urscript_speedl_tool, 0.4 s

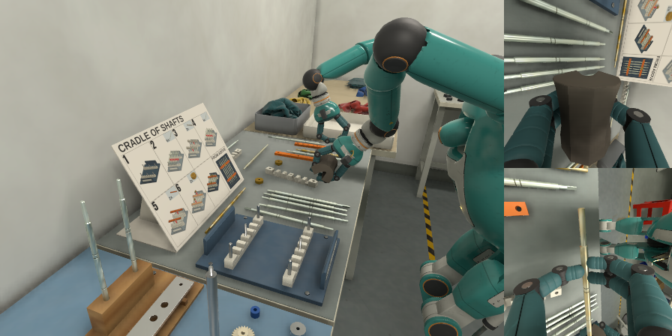R 310 426 1102, 42 88 -20, 81 -47 -36, 2, tips 0 -13 129, 12 6 130, -12 6 130. L 205 446 900, -62 74 25, -69 -67 28, 14, tips 0 17 146, 12 -14 147, -12 -13 147. Base. Camera 554, 0 43 90, 100 -1 0

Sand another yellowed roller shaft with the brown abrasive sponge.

speedl(in_tool([0.000, 0.001, 0.000, 0.04, 0.01, 0.00]), a=5) # right
rq_move(255) # right
set_thumb([0.000, 0.000, 0.000]) # right
set_index([0.000, 0.000, 0.000]) # right
set_middle([0.000, 0.000, 0.000]) # right
speedl(in_tool([0.057, -0.001, -0.001, 0.02, 0.01, 0.01]), a=5) # left
rq_move(255) # left
set_thumb([0.000, 0.000, 0.000]) # left
set_index([0.000, 0.000, 0.000]) # left
set_middle([0.000, 0.000, 0.000]) # left
set_base([-0.001, 0.000, -0.001])
